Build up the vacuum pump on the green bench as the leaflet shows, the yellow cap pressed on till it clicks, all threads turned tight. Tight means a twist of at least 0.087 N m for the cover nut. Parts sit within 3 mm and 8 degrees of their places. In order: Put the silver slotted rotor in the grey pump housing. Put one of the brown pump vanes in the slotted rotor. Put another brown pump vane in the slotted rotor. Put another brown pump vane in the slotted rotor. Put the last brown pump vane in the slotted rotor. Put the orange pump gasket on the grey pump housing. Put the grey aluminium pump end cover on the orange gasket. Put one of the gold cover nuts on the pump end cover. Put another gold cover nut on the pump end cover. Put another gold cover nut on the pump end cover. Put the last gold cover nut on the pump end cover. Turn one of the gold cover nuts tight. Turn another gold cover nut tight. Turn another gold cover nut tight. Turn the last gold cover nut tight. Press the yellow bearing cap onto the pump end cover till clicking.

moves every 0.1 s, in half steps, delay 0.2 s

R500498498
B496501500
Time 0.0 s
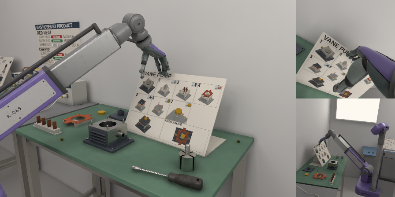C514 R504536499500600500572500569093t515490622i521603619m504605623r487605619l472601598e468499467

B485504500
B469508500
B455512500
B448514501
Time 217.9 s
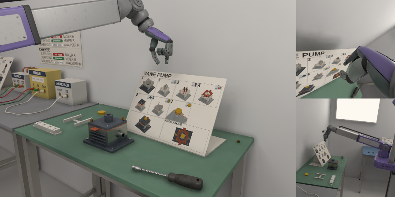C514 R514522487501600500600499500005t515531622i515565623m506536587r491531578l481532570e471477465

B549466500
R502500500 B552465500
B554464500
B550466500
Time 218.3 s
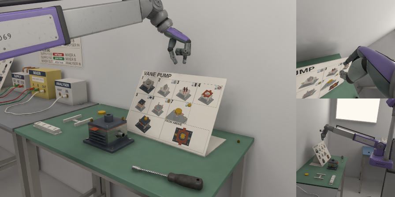C514 R535522490500600500600500500005t515530622i515565623m506536587r491531578l481532570e491477468

B543470500
B536476500
B526483499
B514491499
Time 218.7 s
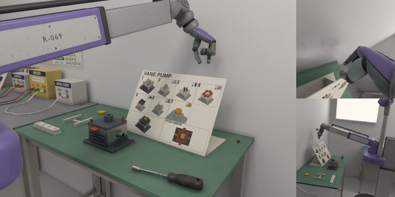C514 R560522495500600500600500500005t515530622i515565623m506536587r491531578l481532570e515477472

hold
hold
hold
hold
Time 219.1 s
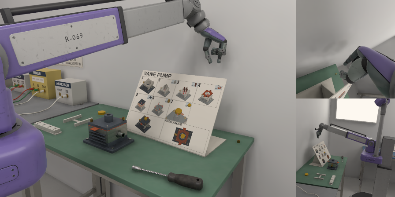C514 R568522496500600500600500500005t515530622i515565623m506536587r491531578l481532570e523476473

hold
hold
hold
B501495500
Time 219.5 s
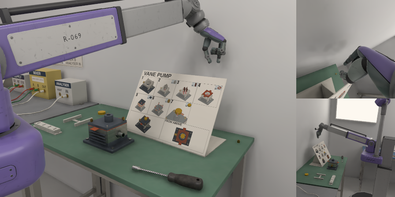C514 R568522496500600500600500500005t515530622i515565623m506536587r491531578l481532570e523477474

B504483500
B507467500
B510454501
B512446501
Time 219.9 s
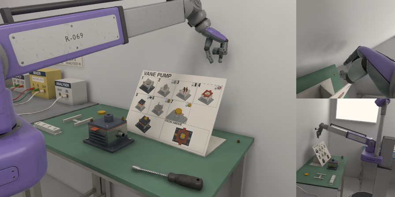C514 R571522494501600500600499500005t515530622i515565623m506536587r491531578l481532570e526477472

B513443501
B512445501
B510452501
B507464500
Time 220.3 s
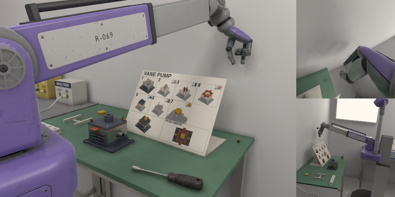C514 R590522481500600500600500500005t515530622i515565623m506536587r491531578l481532570e543477460

B504480500
hold
hold
hold
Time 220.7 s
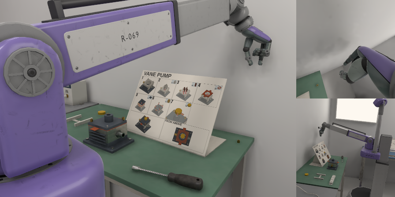C514 R600522474500600500600500500005t515530622i515565623m506536587r491531578l481532570e556477452

hold
hold
hold
R503498495
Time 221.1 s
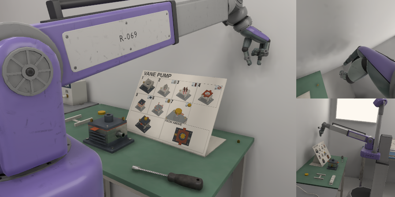C514 R600522474500600500600500500005t515530622i515565623m506536587r491531578l481532570e556477452

R517506481500494500500
R537514464500486500500
R558524443500480500500
R569532433502476500500
R571550433502476500500
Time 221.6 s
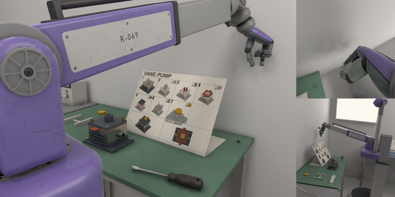C514 R603523472500600499600500504005t515530622i515565623m506536587r491531578l481532570e559478449

R564566440502476500500
R546586457500484500500
R528600472500490500500
R510608486
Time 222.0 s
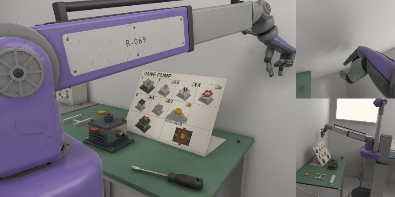C514 R616533460500600500598500520005t515530622i515565623m506536587r491531578l481532570e570486435

R503610493
R498612498
R496612499
R496612499
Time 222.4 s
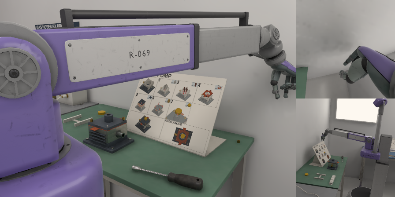C514 R620553457500600500597500524005t515530622i515565623m506536587r491531578l481532570e574503431

R494606501
R487598506
R479584511
R474568514
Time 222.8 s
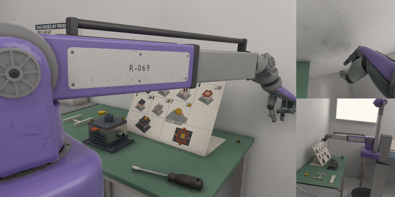C514 R619575457500600500597500524005t515530622i515565623m506536587r491531578l481532570e574522431

R476550516
R483528511
hold
hold
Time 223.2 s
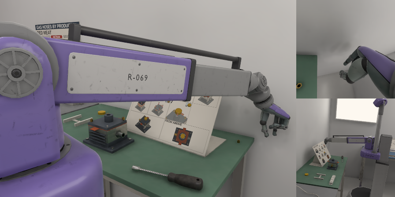C514 R615589460500600500597500524005t515530622i515565623m506536587r491531578l481532570e570535433

R500496498
hold
R498496498500486500500
R492498497500464500500
R485498496500438500500
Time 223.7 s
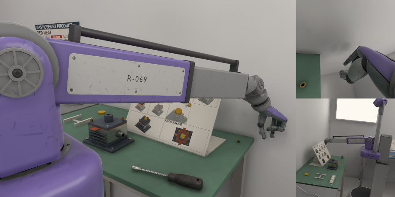C514 R614591461500600500597500524005t515530622i515565623m506536587r491531578l481532570e569536434

R481498497500416500500
R479498495502404500500
R479498495502398502500
R479498495502398502500
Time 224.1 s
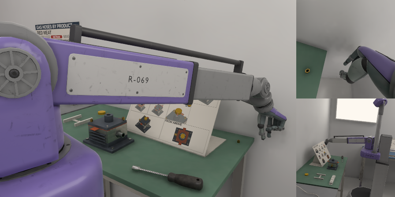C514 R612591461500600499587501549005t515530622i515565623m506536587r491531578l481532570e571536427

R478498499502396502500
R463502511502400502500
R444508530502410502500
R424514549502428502500
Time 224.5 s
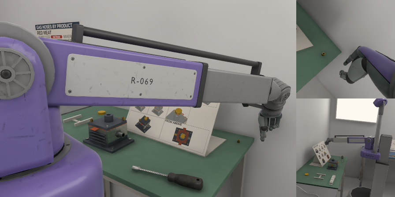C514 R608591460501600499531501595005t515530622i515565623m506536587r491531578l481532570e582536419

R418520560500448502500
R434528550500470502500
R462538528
R485536508
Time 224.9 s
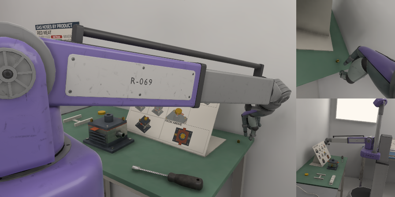C514 R596594468501600500482500598005t515530622i515565623m506536587r491531578l481532570e584539427

hold
R500504498
hold
hold
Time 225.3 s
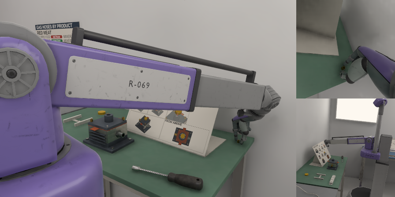C514 R591600472500600500477500597005t515530622i515565623m506536587r491531578l481532570e581544431

Rt500502501i501497500
Rt500504500i501495499
hold
Rt500505500i500496499
Rt500504500i499503501
Rt500504500i499504501
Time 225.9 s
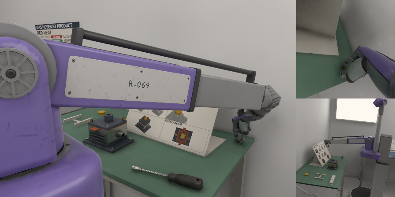C514 R591600472500600500477500597001t515533622i516561622m506536587r491531578l481532570e582544431

Rt500505500
Rt500505500i500498500
Rt500505500i501496499
Rt500505499i501495499
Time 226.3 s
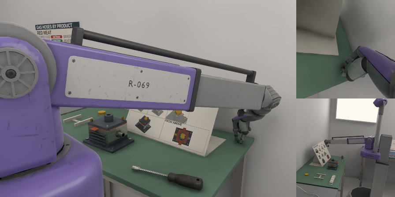C514 R591600472500600500477500597000t515537622i516564622m506536587r491531578l481532570e582544431

Rt500503500i500499500
Rt500505498i500498500m500500499r500500499l501500500
Rt501509496i501493499m500498496r500499496l501499497
Rt501510496i501492498l502499496
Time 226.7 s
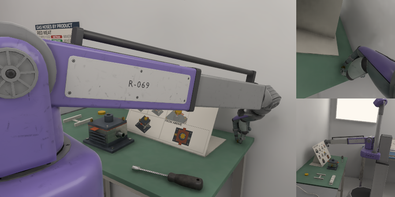C514 R591600472500600500477500597000t515538623i516561622m506536587r491531578l481532570e582544431

R500496498t501510497i501491498m501498496r500499496
R500488498t501510497m501498496r500499496l502500496
R500478498m501498496r500499496l502500496
R498468498m500498496r500499496
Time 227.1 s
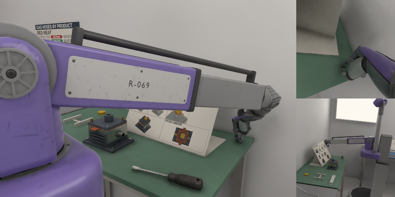C514 R591600472500600500477500597000t515540622i516560622m506535584r492530575l483531566e582544431

R498470498i501493498m500498496r500499496l501499496
R500480498
Rm500499496r500499496l500500497
Rm500499496r500499496l500500498
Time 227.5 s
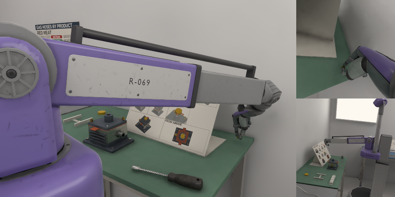C514 R591595472500600500477500597000t516539622i516560622m506534582r492529571l484530561e581540431

hold
R497498494i501492498m500499496r500500496l500501498
R486492472500496500500
R474484443500492500500m500499496
R459476415500488500500m501499496r500501497
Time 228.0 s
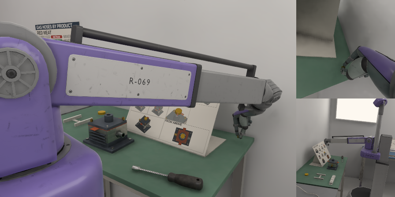C514 R591595472500600500477500597000t516540622i516560622m506534578r492528567l483530558e581540431

R451474400500486500500
R445472389500484502500m500499496
R441468389500478502500
R434464396498468500500m500500496
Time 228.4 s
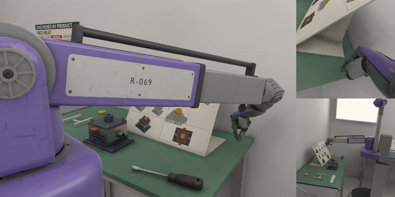C514 R584591459501600500470500596000t516540622i516561622m507533574r492529564l483531556e576537419

R424458408498454500500
R412450422498436500500
R404446439498420502500
R396440454498408502500
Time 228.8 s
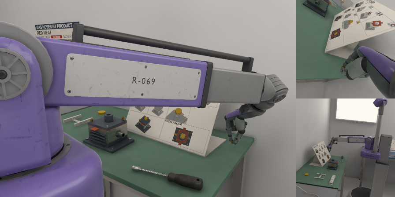C514 R572585439501600500453500588000t515540622i516561622m507533571r492529564l483531556e567531403

R396440469498404502500
R410448477498414502500
R429458484496430503500
R458476490496458503500
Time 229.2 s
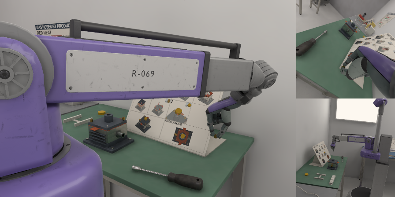C514 R553575430501600501413501549000t515540622i516561622m507533570r492529564l483531556e558522405

hold
hold
hold
hold
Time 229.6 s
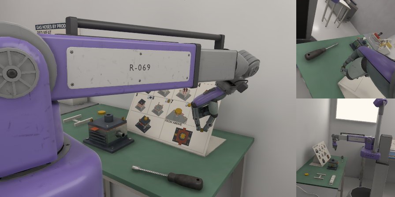C514 R543569428501600500402501519000t515540622i516561622m507533570r492529564l483531556e551517411

hold
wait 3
B499501500
B495507500
B489514500
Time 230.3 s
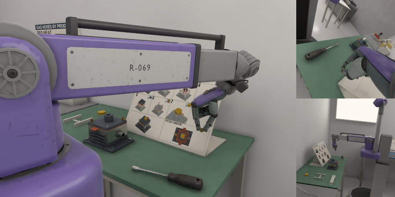C514 R543569428500600500402500519000t515540622i516561622m507533570r492529564l483531556e552517411

B482522500
B476529500
R496498501 B471536500
B467542500
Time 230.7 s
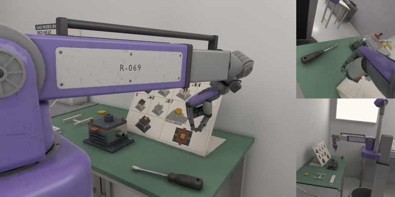C514 R537570429500600500402500519000t515540622i516561622m507533570r492529564l483531556e545517412

B464546500
B461550500
B459551500
B458553500
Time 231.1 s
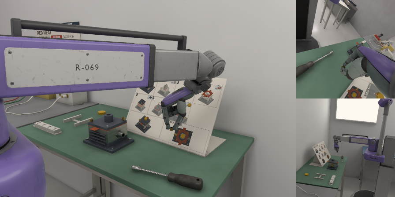C514 R516569432500600500402500519000t515540622i516561622m507533570r492529564l483531556e524517415

B459552500
B461549500
B463547500
B466543500
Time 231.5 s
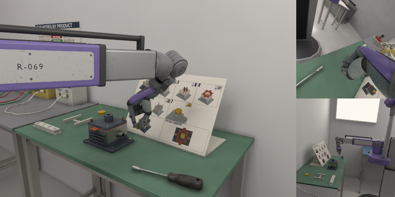C514 R489569436500600500402500519000t515540622i516561622m507533570r492529564l483531556e497517419

B469538500
B474532500
B480525500
B486518500
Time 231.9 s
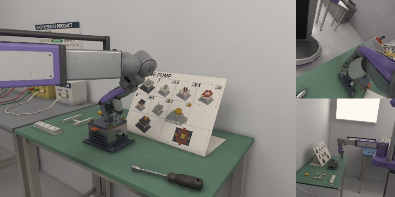C514 R466569439500600500402500519000t515540622i516561622m507533570r492529564l483531556e474517421

B492510500
hold
hold
hold
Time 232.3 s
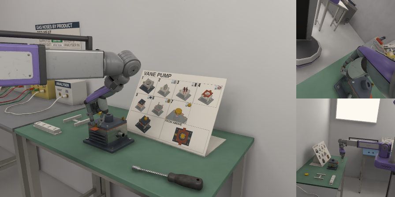C514 R456569440500600500402500519000t515540622i516561622m507533570r492529564l483531556e464517423

hold
hold
hold
R507498523500490500500
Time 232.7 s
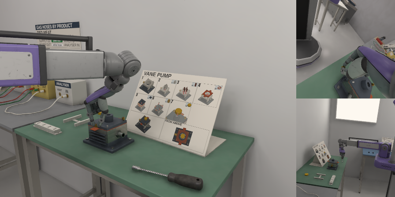C514 R456569440500600500402500519000t515540622i516561622m507533570r492529564l483531556e464517423

R513498549500480500500
R522500580500468500500
R525502589500464500500
R521516578502468500500
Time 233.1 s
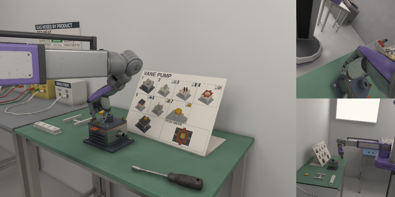C514 R458569446500600499401500511000t515540622i516561622m507533570r492529564l483531556e466517428

R513528551502478500500
R505524520
R501510504
hold
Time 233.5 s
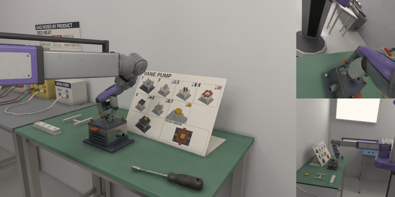C514 R461573459500600500400500492000t515540622i516561622m507533570r492529564l483531556e471520447

hold
hold
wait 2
R500496498
hold
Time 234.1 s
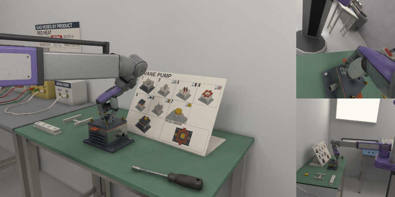C514 R461574459500600500400500492000t515540622i516561622m507533570r492529564l483531556e471522448

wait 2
R499504496
R499508496
R499510496
R500508498
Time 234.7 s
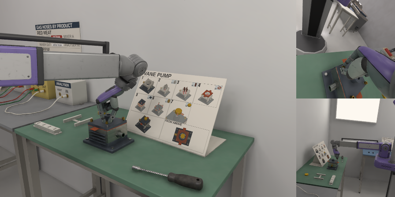C514 R461574459500600500400500492000t515540622i516561622m507533570r492529564l483531556e471522448

R498506498
hold
hold
hold
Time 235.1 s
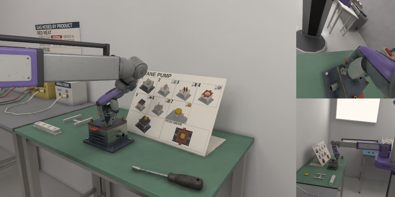C514 R461576459500600500400500492000t515540622i516560622m507533570r492529564l483531556e471523447

R499500496500544500500
R499500494500592500500
R499498494500622500500
R497498494500626500500
R497498496502628500500
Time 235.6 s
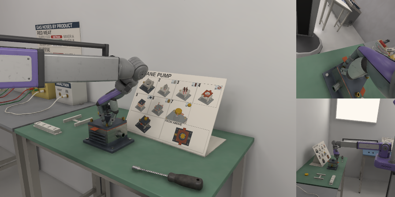C514 R461576459501600500402501518000t515540622i516560622m507533570r492529564l483531556e471523441

R497500496502628500500
R497498496502628500500
R497498496502628498500
R497500496502628498500
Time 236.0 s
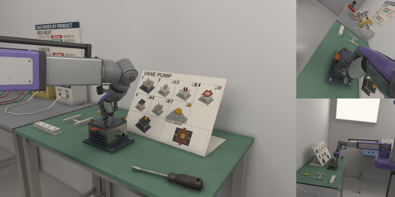C514 R461576459500600499446501584000t514540622i516560622m507533570r492529564l483531556e460523422

R497500496502628498500
R497500496502624498500
R498498498501618496500
R498498498501616496500t502507497
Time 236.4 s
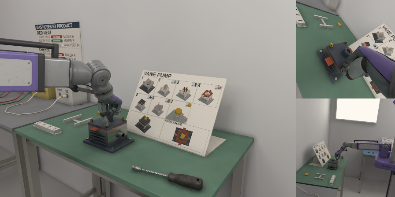C514 R461576458498600498526502596000t515541622i516561622m507533570r492529564l483531556e440522414

R498498500501616496500
R498500500499618496500
R500500500500624498500
R502498500500626498500
